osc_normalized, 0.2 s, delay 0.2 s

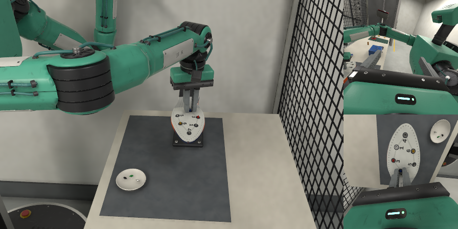R 656 53 178, -2 -3 -100, -95 -30 3, 11. L 337 249 483, -10 -99 -7, -99 10 11, 110. Camera 670 -768 713, -7 82 -56, 100 7 -1

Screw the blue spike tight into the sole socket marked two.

[0.000, -0.001, 0.000, 0.000, 0.000, -0.005, 1.00, 0.000, 0.000, 0.000, 0.000, 0.000, 0.000, -1.00]
